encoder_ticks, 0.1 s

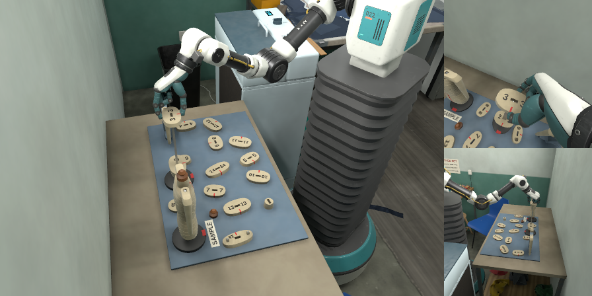R joints 48 9 77 6 -82 34, 671 -295 305, 19 31 -93, 87 -50 1, 33, tips 16 14 124, 15 79 125, 6 45 63, -10 43 56, -22 42 51. Torso joints 457. Base. Camera 1182 442 979, -52 -52 -68, -71 70 0
2594,2153,2921,2115,1112,2434,33,16,14,124,15,79,125,6,45,63,-10,43,56,-22,42,51,457,0,0,2048

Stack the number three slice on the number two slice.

2586,2152,2919,2115,1121,2435,18,17,29,122,16,64,123,6,44,63,-10,43,55,-21,41,51,457,0,0,2048
